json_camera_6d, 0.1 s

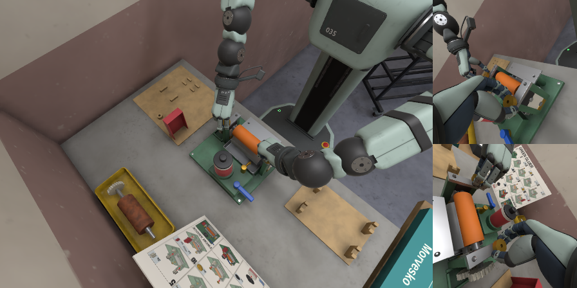R 29 -68 658, 4 42 90, -29 87 -40, 20, tips 13 23 104, 21 54 106, 5 55 105, -8 36 47. L 148 41 600, 4 42 91, 51 77 -38, 20, tips 14 -23 104, 20 -56 105, 5 -56 105, -8 -35 48. Base. Camera 715, -5 -43 -90
{"right": {"position": [0.029, -0.068, 0.658], "rotation": [0.957, 0.243, -0.157, -0.287, 0.872, -0.397], "gripper": 0.020, "thumb": [0.013, 0.023, 0.104], "index": [0.021, 0.054, 0.106], "middle": [0.005, 0.055, 0.105], "ring": [-0.008, 0.036, 0.047]}, "left": {"position": [0.148, 0.041, 0.600], "rotation": [0.859, -0.477, 0.188, 0.511, 0.771, -0.380], "gripper": 0.020, "thumb": [0.014, -0.023, 0.104], "index": [0.020, -0.056, 0.105], "middle": [0.005, -0.056, 0.105], "ring": [-0.008, -0.035, 0.048]}, "base": [0.000, 0.000, 0.000]}

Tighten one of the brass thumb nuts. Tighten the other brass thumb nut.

{"right": {"position": [0.029, -0.068, 0.658], "rotation": [0.711, 0.626, -0.321, -0.703, 0.654, -0.280], "gripper": 0.005, "thumb": [0.015, 0.038, 0.100], "index": [0.019, 0.045, 0.103], "middle": [0.005, 0.046, 0.102], "ring": [-0.008, 0.036, 0.047]}, "left": {"position": [0.146, 0.040, 0.601], "rotation": [0.998, -0.061, -0.016, 0.048, 0.907, -0.419], "gripper": 0.005, "thumb": [0.015, -0.040, 0.099], "index": [0.019, -0.049, 0.103], "middle": [0.005, -0.048, 0.102], "ring": [-0.009, -0.036, 0.047]}, "base": [0.000, 0.000, 0.000]}
